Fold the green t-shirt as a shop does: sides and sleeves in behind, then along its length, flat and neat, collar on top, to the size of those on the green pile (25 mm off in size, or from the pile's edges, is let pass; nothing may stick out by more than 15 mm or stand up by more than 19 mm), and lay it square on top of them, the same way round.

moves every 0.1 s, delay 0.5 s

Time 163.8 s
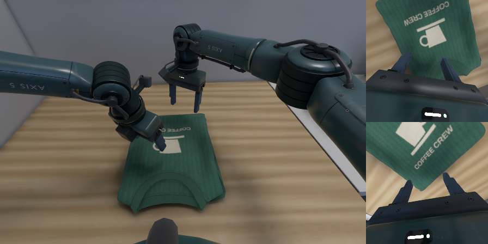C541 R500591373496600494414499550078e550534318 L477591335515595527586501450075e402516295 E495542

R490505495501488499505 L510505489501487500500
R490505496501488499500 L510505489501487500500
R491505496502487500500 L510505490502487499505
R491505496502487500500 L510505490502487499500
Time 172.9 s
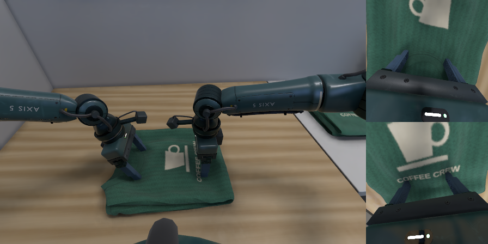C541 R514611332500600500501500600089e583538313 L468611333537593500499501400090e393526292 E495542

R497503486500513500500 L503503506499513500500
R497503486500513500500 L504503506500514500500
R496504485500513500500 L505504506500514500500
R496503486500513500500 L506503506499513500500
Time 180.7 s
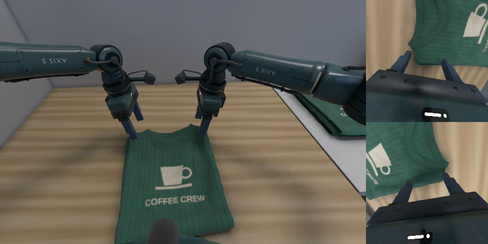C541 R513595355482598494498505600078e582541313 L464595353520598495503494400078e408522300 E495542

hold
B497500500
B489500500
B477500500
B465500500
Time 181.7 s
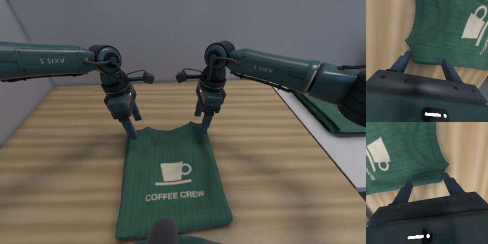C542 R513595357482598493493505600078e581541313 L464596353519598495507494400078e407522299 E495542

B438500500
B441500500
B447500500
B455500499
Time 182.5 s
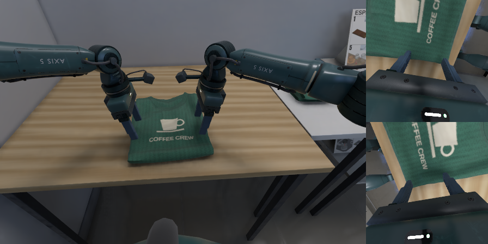C541 R513595357482598494493505600078e581542314 L464595353519598496507494400078e407522300 E495542

hold
hold
hold
hold
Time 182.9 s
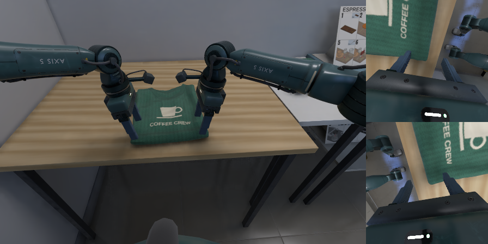C541 R513595357482598494493505600078e581542314 L464595353519598496507494400078e407522300 E495542

hold
R500507500 L500507500
R501514500 L501514500
R501517500 L501517501
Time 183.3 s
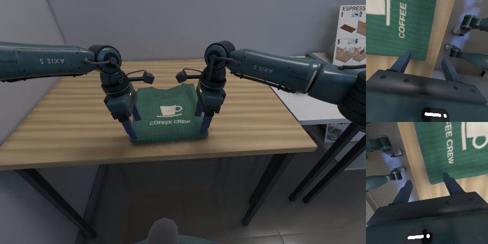C542 R513595357482598494493505600078e581541313 L464595353519598496507494400078e407522299 E495542

R501516501500499500500 L500516502
R501516500 L500517501501499500500
R501517500 L501517500
R501517500 L501516500
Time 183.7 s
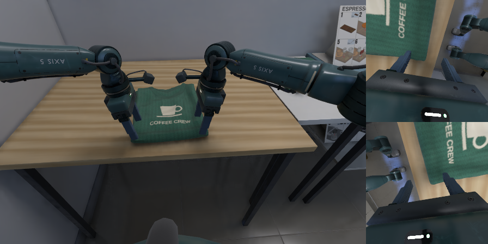C541 R513596357482598494493505600078e581542314 L464596353519598496507494400078e407522300 E495542

R501515500 L501514501
R500509500 L501509501
hold
R500501500 L500500500
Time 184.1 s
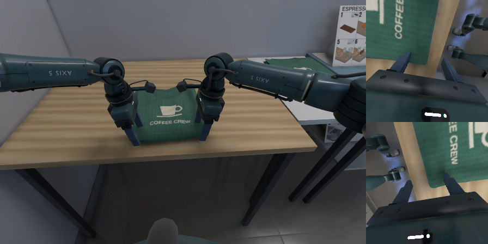C541 R513603357482598493492505600078e580545313 L464604354519598496508495400078e408526301 E495542

hold
hold
hold
hold
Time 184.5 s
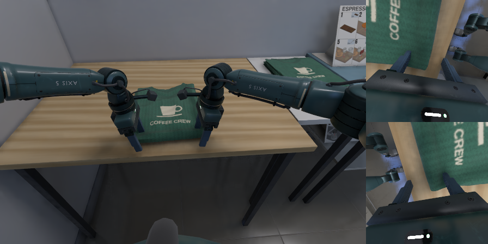C541 R514609357482598494492505600078e580548313 L464610354519598497508495400078e409529302 E495542

L500500501
hold
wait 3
L500501500
R500502500 L500502500
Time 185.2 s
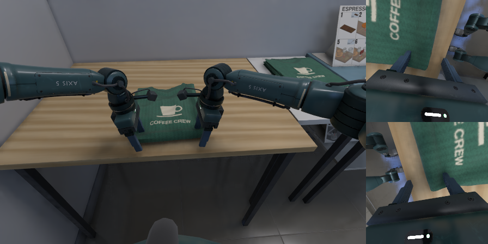C541 R514609357482598494492505600078e580548313 L464610354519598497508495400078e409529302 E495542

L500503500
R500502500 L500503500
R500502500
L500502500
R500502500
R500503500 L500503500
hold
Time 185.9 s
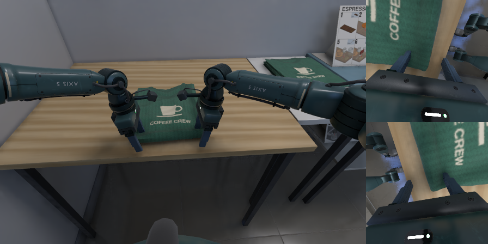C541 R514610357482598494492505600078e580548313 L464610354519598497508495400078e409530302 E495542

hold
hold
hold
R500503500
L500503500
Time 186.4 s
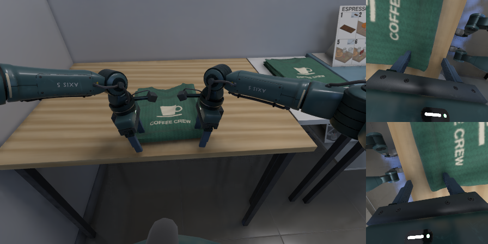C541 R514610358482598494492505600077e580549313 L464611354519598497508495400078e409530302 E495542

hold
R500503499 L500503499
R501503495498499500500 L500503495
R501503490 L501503491498500500500
R501503487 L501503488
R502503486 L501503487
R502503486 L501503486
R502504487499500500500 L500503487499500500500
R501505490504500501500 L500505490504500500500
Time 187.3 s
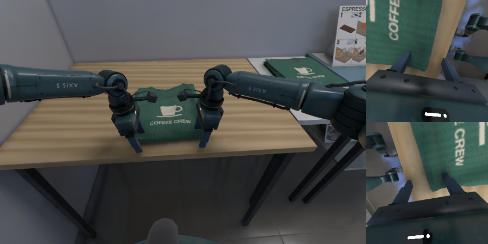C541 R514610357482598494491505600078e581549313 L464611354519598498508496400079e408530302 E495542

R501506493509500501500 L500507493509500501500
R501506494511500501500 L500506494511500501500
R500505495511500501500 L500505494511500501500
R500505495512500501500 L500505495511499501500
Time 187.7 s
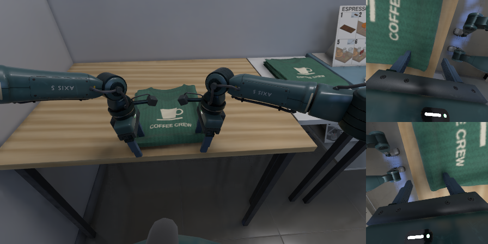C541 R514610352482598494491505599078e584549312 L465611349519598497508495400079e406528300 E495542

R500504496512500502500 L500504496512499501500
R500504496512500502500 L500504496512500501500
R500504496512500501500 L500504496512500501500
R500503497512500501500 L500503497512500501500
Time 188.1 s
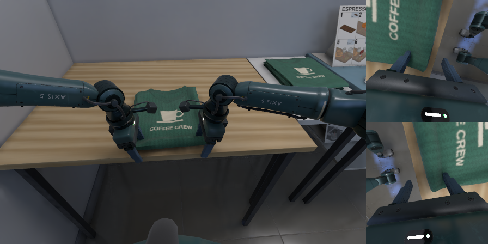C541 R514611349480598506491492599078e590549309 L465612346519598510508508401079e403525298 E495542

R500503498512500502500 L501503497512500501500
R501503498513500502500 L501503498513500501500
R500503497513500501500 L500503499513500501500
R499503498512500501500 L500502499513500501500
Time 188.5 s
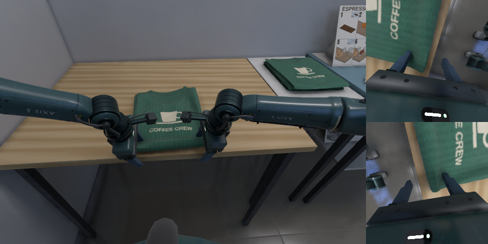C541 R514613347478595525492473596078e594550306 L465613344517595528508527404078e401521296 E495542

R500503498512500501500 L500502499513500501500
R500503498513500501500 L501503499513500501500
R500502498512500501500 L501504499512500501500
R500501499507500501500 L500503500507500501500
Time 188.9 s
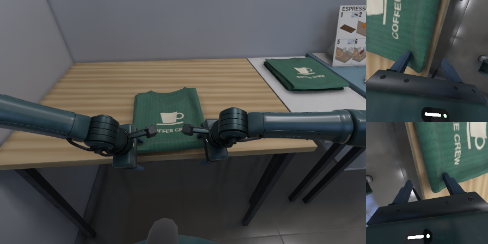C541 R515614346477588542492455589078e598553303 L465615343515588545508545411078e399524296 E495542

hold
L500501500501500500500
hold
L500500500
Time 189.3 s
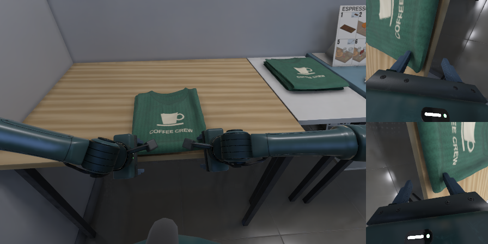C541 R515616345476578558493439579078e600557301 L465616342514578561507561421078e396532295 E495542

hold
R500501500 L500501500
R500502500 L500502499
R500502498 L500503498
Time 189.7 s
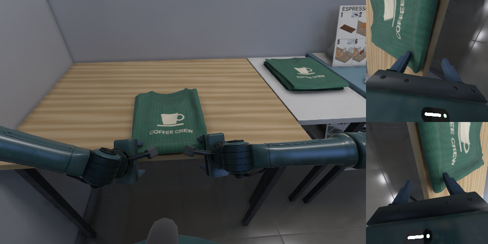C541 R515616345476574563493434575078e600559300 L465617342514573567507567426078e396535295 E495542

R500501496 L500503496
R500502495 L500503495
R501502495 L501502495
R501502496 L501502495499500500500
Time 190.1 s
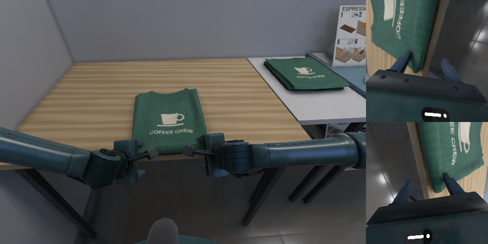C541 R515616345476574563493434575078e600559300 L465617342514573567507567426078e396535295 E495542

R501502496 L501502495
R500502496 L500502495
R500502495 L500502495
R500501495 L500503495
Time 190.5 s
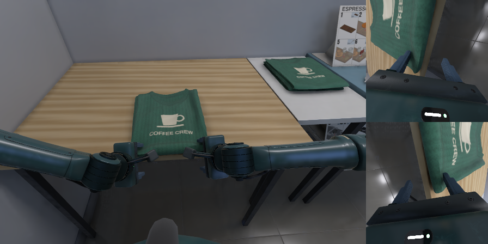C541 R515617343476574563493434575078e600560299 L465618341514573567507567426079e396536295 E495542

R501501496 L500503494
R501502496 L501502494
R500502496500500500500 L501502494
R500502496 L501503495
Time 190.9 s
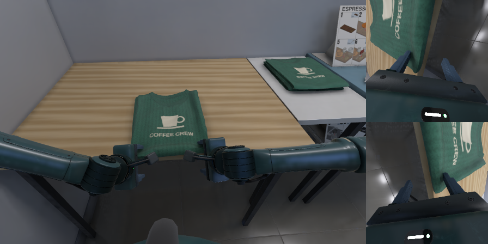C541 R515617342476574563494434575078e601560299 L465618339514573567506567426079e395537295 E495542

R500502496 L500503495
hold
R500501498
hold
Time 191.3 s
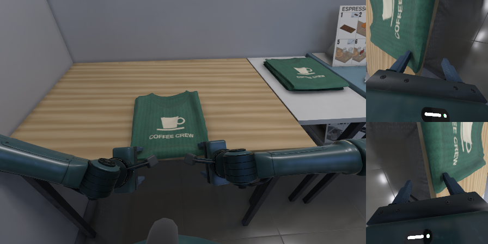C541 R515618340476573563493433574078e601561298 L466618337514573567506567426079e395538294 E495542

hold
R500502500 L500502499
R500502501499500500496 L500501500498500500495e498504498
R500500501 L500500500
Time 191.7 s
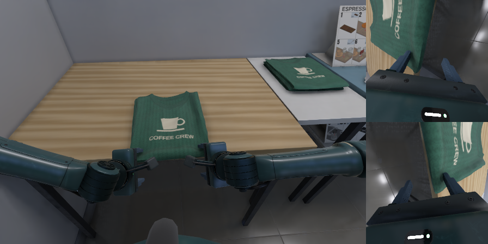C541 R515618339476573564493433574078e601562298 L466618336514573567506567426079e395538294 E495542

R500499501499500500490 L500500500499500500491
R500499501 L500499501
R500499501499500500490 L500499500499500500490
R500498501 L500498501
R500499501499500500489 L500499500498500500489
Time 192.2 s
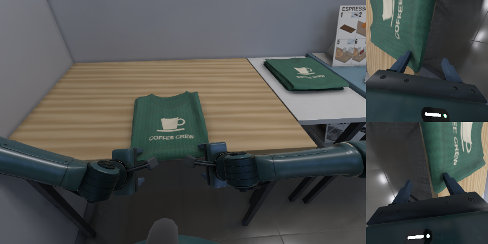C541 R515618339475573564493433574076e601562298 L466618336514573567506567426075e394539294 E495542

R500498502 L500498501
R500498501499500500489 L499498501499500500489
R499498501 L499498501
R499498501499500500490 L500498500499500500490
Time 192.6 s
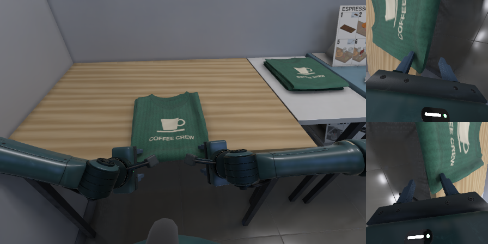C541 R515616340475573564493433574059e601561298 L466617337514573567506567426059e394538294 E495542

R499497502 L500497501
R500497501499500500490 L500497501499500500490
R500495502 L500496502
R500495503499500500490 L500496502499500500490
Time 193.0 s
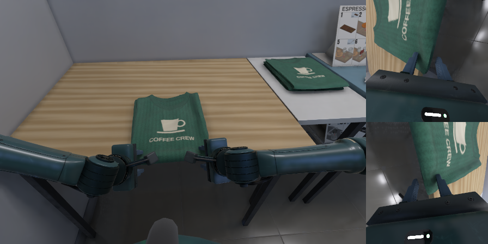C541 R515614340475573564494433574040e602560298 L466615337514573567506567426041e394537293 E495542

L500496502
R500499502500500500497 L500498502500500500497
hold
R500500501500500500493 L500501501500500500494
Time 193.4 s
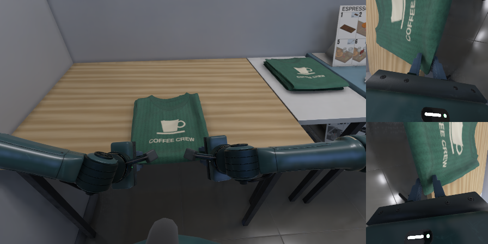C541 R515613341475573564494433574023e602559299 L466613338513573567506567426023e393536293 E495542

R500500500500500500493 L500501500500500500494
R500502500499500500495 L500501500500500500495
R500503500499500500495 L500501500499500500495
hold
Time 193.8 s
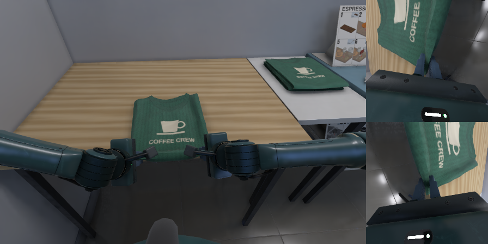C541 R515611341475573563494433574013e602558299 L466612338513574566506566425013e393534293 E495542

L500502500500500500500
hold
hold
hold
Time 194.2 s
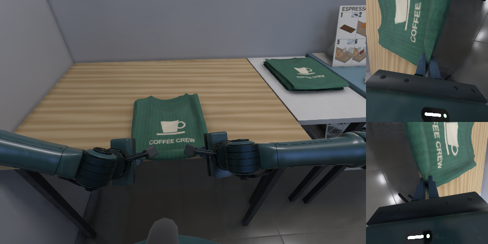C541 R515611342475573564494433574009e602558299 L466612338514573567506567426009e393534293 E495542

hold
R500495500498500499500 L499494501498500500500
R500488500496501499500 L499486502497500500500
R499484501496501499500 L500482502497500500500e500480498
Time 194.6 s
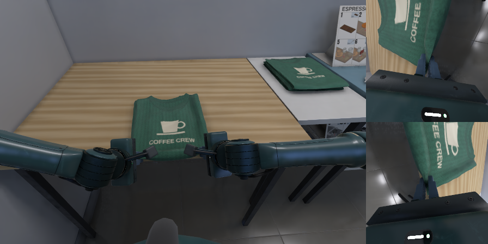C541 R515611342475573564494433574009e602558299 L466612338514573567506566426009e393535293 E495542

R499482502497500500500 L500481501497500500500
R500476503497500500500 L499476502496500500500
R500470504496500499500 L499471504496500500500
R500467504496500499500e499477505 L500468504496500500500
R499468504496500500500 L499468504496500500500
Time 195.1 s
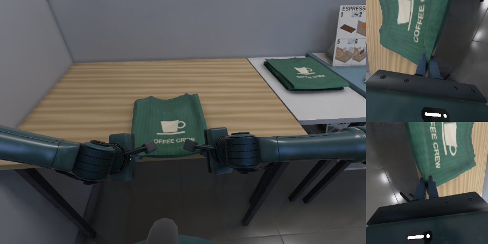C542 R515608342476575561494436577008e602556299 L465608339514575564506564424009e393532292 E495542

R500468505496500500500 L499468505496500499500
R500468505496500499500 L500468505496500499500e500478490
R500468504496501499500 L500468504496500500500e502478491
R499468504496501500500 L500468504496500500500e501483492
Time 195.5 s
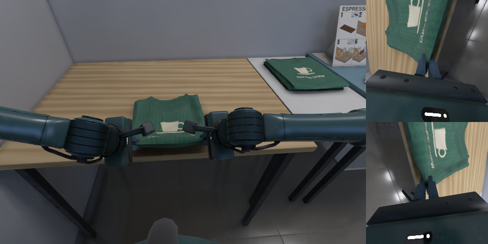C541 R515596343476579557493440580008e602550301 L465597340514579560506560420009e392522290 E495542

R499468505496500500500 L499468504496500500500e500485492
R500468505496500499500 L499469504496500500500e501486493
R500468504496500499500 L499469504495500500500
R500468504496500500500 L500468504495500499500
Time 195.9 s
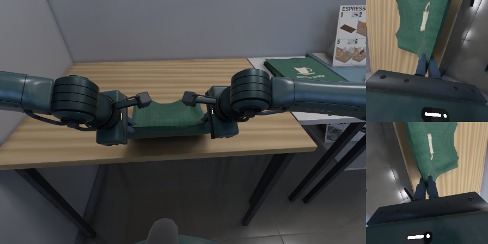C542 R515582345477582552493445583008e601541303 L465582342515582555507555417008e391512286 E495542

R500469505497500500500 L500469505
R499470504497500500500 L499470505498500500500
R499470504 L499471504
R500470505499500499500 L499470504498500500500
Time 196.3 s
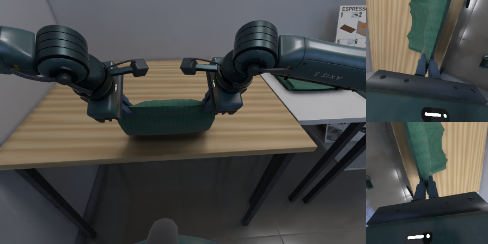C541 R514568347478586547493451587008e599534304 L465568344515585550507549413008e392505282 E495542

R500470505498500499500 L500470505498499500500
R500470505498501500500 L500470505498499500500e508488498
R500470505498501500500 L499471505498500500500e508489498
R500470504 L499470505e508491499
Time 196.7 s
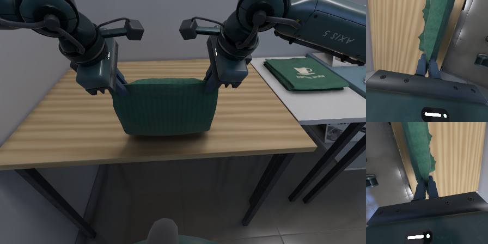C541 R514555348477588542492455589008e596528305 L465555346516588546507545411008e393502281 E495542

R499471504498500500500 L499470504498500500500
R499472504 L500472504
R500483503 L500483503499500500500
R500495501
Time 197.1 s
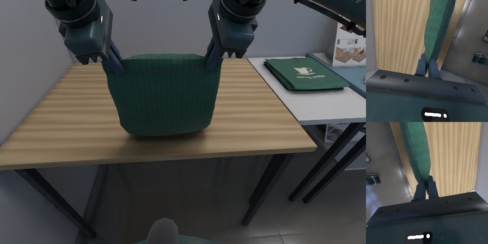C541 R514540351478589540493458590008e591520306 L465540348515589543508542410008e396496280 E495542

L500500500
R500500500
hold
hold
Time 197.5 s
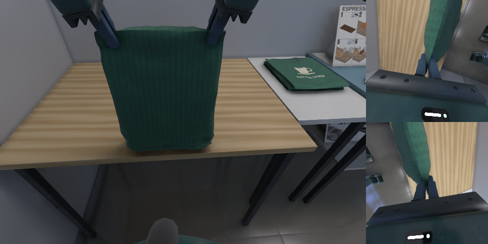C541 R514529352478590538493460591008e588515307 L465529349516590541508540409008e399494280 E495542

R500499500 L500499500
R500495500e500492499 L500495500e500494499
R500487500e500484499 L500487500e500486499
R500479499e500479500 L500480500e500480500
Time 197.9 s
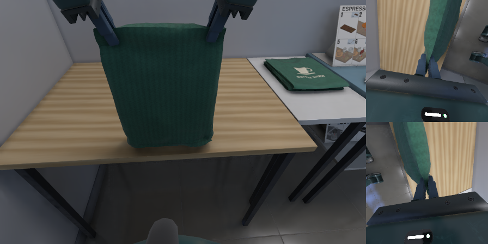C541 R514529352478590538493459591008e587514307 L465529349516590541508540409008e399493280 E495542

R500477499e499477500 L500477500e500478500
R500479500e499478500 L500478500e500479500
R500484501e500482500 L500483499e499481500
R500491500 L500492499
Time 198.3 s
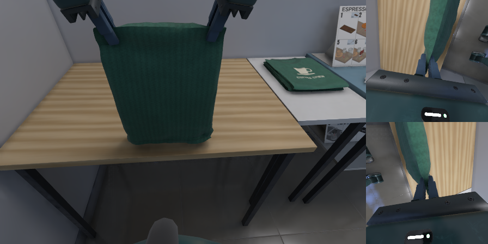C542 R514528352478590538493460591008e587514306 L464528349516590541508540409008e399494279 E495542

hold
L500500501
hold
hold
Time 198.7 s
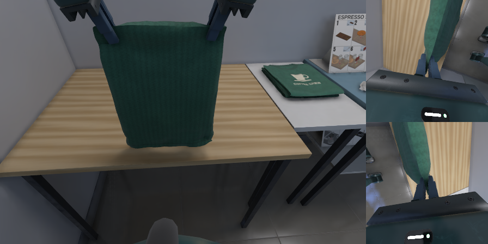C541 R514528352478590538493460591008e587514306 L465528349516590541508540409008e399494280 E495542

hold
R500500500
hold
hold
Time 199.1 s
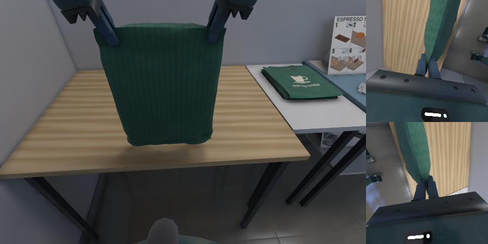C542 R514528352478590538493460591008e587513306 L465528349516590541508540409008e399493279 E495542

hold
hold
hold
hold
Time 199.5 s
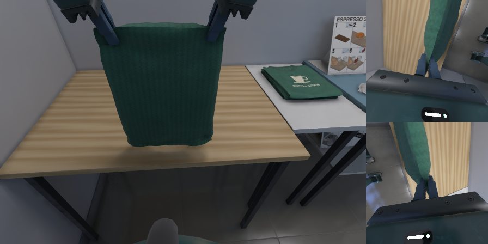C542 R514528352478590538493459591008e587513306 L465528349516590541508540409008e399493280 E495542

hold
hold
hold
hold
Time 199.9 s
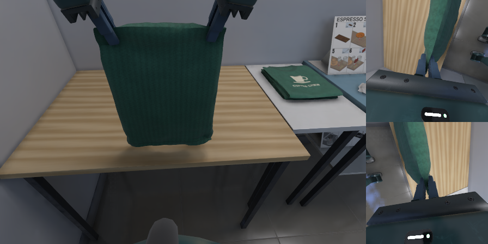C541 R514528352478590538493459591008e587513306 L465528349516590541508540409008e399493280 E495542

B501498500
B502496500
B503493500
B503491500
B503489500
B504486500
B505484500
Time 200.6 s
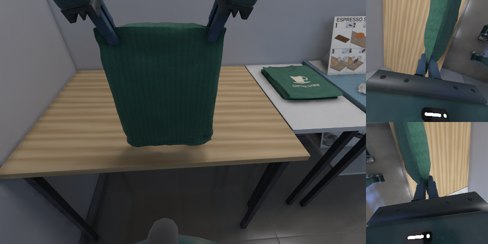C541 R514528352478590538493459591008e587513306 L465528349516590541508540409008e399493280 E495542

R501500501499500500500 B506482500
L500500500 B507480500
B508478500
B508477500
